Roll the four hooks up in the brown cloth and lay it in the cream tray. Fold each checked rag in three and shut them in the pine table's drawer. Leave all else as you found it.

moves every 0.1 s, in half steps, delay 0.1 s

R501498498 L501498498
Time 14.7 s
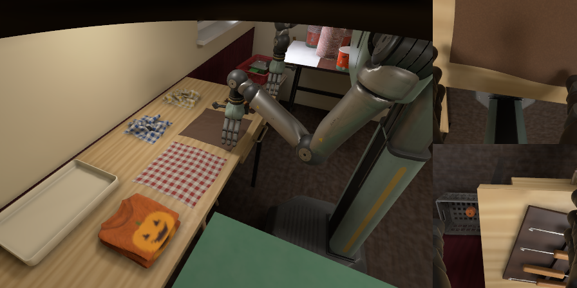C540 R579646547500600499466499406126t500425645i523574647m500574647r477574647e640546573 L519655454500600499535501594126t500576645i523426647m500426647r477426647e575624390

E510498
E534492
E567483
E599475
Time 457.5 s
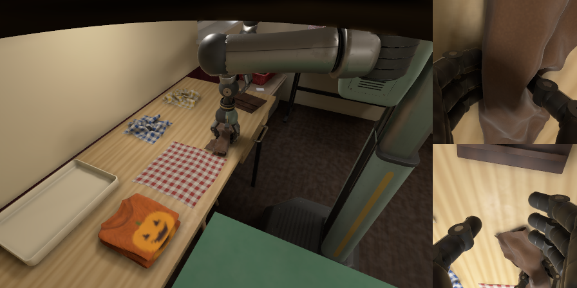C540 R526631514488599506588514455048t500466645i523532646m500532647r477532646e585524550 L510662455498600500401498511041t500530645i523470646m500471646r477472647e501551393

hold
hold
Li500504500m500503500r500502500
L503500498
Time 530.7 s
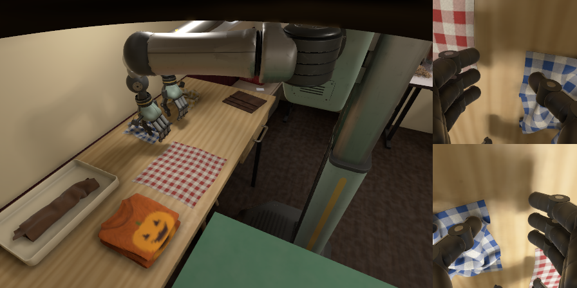C540 R453653485507599485590488459048t500466645i523532646m500532647r477532646e515546508 L438654447514599501411512544050t500534645i523466647m500466647r477466647e460549388

R506520498 L504520498
R506520500 L504522498
R506518500 L502520498
R504516500 L502516498
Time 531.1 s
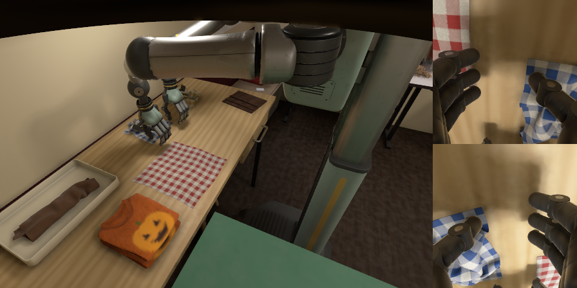C540 R454658485507599485590488459048t500466645i523532646m500532647r477532646e515549507 L438659447514599501411512544050t500534645i523466647m500466647r477466647e461552389

R502512500 L504512498
R502508498 L504510500
R504508496 L502508500
R504506496 L502504500
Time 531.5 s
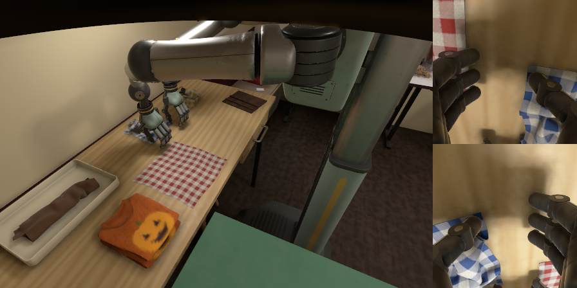C540 R453660485507599485590488459048t500466645i523532646m500532647r477532646e514551505 L438661447514599501411512544050t500534645i523466647m500466647r477466647e461554390

R502504498 L502502500
R502500500
Lt500501500
Rt500499500
hold
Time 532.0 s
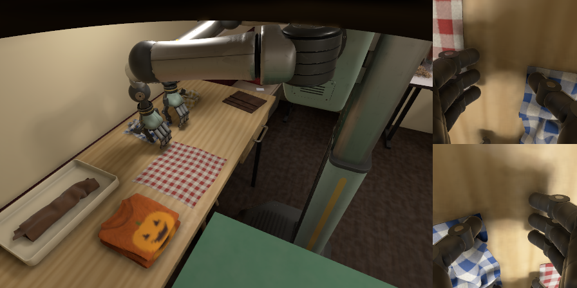C540 R453661484507599485590488459048t500466645i523532646m500532647r477532646e514552505 L438662447514599501411512544050t500534645i523466647m500466647r477466647e461554390

L504500498
R504502500 L504504498
hold
R504502500t500498500 Lt500502500
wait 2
